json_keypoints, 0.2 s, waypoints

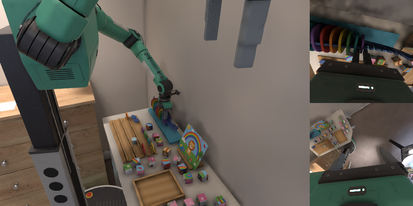R 421 -551 800, 0 0 -100, 0 -100 0, 110. L 463 279 103, 0 0 -100, 25 -97 0, 12. Base. Camera 292 -847 889, 8 85 -52, 99 -11 -2
{"right": {"points": [421.2, -550.9, 919.6, 420.8, -485.8, 799.6, 420.9, -615.8, 799.6]}, "left": {"points": [462.9, 278.5, 223.0, 466.9, 263.5, 103.0, 459.0, 294.3, 103.1]}, "base": [0.0, 0.0, 0.000]}

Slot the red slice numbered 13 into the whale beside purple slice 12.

{"right": {"points": [420.6, -550.9, 919.9, 420.2, -485.8, 799.9, 420.2, -615.8, 799.8]}, "left": {"points": [462.8, 278.7, 223.4, 467.9, 259.7, 103.4, 458.0, 298.2, 103.5]}}
